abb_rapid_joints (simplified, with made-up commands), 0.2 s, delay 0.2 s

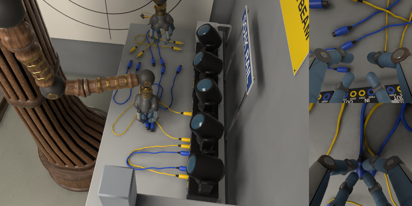R joints 61 -4 -77 95 -12 -95 46, 517 -131 45, 3 -14 -99, 85 -51 10, 19, tips 0 -19 178, 19 0 177, 0 20 177, -19 0 178. L joints 87 39 -105 109 37 -91 -29, 545 353 158, 9 -2 -100, -58 82 -7, 43, tips 0 32 179, 31 0 178, 0 -31 178, -31 0 179. Torso joints 655. Base. Camera 632 -955 1391, -5 57 -82, 99 12 2
T_ROB_R: MoveAbsJ [61.5,-3.7,-77.0,95.2,-12.0,-94.7,46.0], v10, fine, tool0;
T_ROB_R: g_MoveTo 19.4;
T_ROB_R: Set_thumb [0.0,-19.5,177.7];
T_ROB_R: Set_index [18.9,0.1,177.2];
T_ROB_R: Set_middle [-0.3,19.6,177.1];
T_ROB_R: Set_ring [-18.9,0.1,177.5];
T_ROB_L: MoveAbsJ [87.2,39.4,-104.5,109.2,36.9,-90.8,-28.8], v10, fine, tool0;
T_ROB_L: g_MoveTo 43.4;
T_ROB_L: Set_thumb [0.0,31.7,179.0];
T_ROB_L: Set_index [31.4,0.0,178.5];
T_ROB_L: Set_middle [0.0,-31.3,178.4];
T_ROB_L: Set_ring [-31.3,0.0,178.7];
Set_torso [655.0];
Set_base [0.0,0.0,0.0];

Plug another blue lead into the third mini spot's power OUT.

T_ROB_R: MoveAbsJ [61.6,-3.4,-76.9,92.4,-11.4,-91.8,46.2], v60, fine, tool0;
T_ROB_R: g_MoveTo 3.0;
T_ROB_R: Set_thumb [0.0,-13.6,175.2];
T_ROB_R: Set_index [10.7,0.1,174.0];
T_ROB_R: Set_middle [-0.3,11.6,173.5];
T_ROB_R: Set_ring [-9.3,0.1,173.8];
T_ROB_L: MoveAbsJ [87.1,39.4,-104.4,109.0,36.9,-90.7,-28.8], v10, fine, tool0;
T_ROB_L: g_MoveTo 43.2;
T_ROB_L: Set_thumb [0.0,31.8,179.0];
T_ROB_L: Set_index [31.7,0.0,178.6];
T_ROB_L: Set_middle [0.0,-31.7,178.6];
T_ROB_L: Set_ring [-32.0,0.0,178.5];
Set_base [0.1,0.0,0.0];
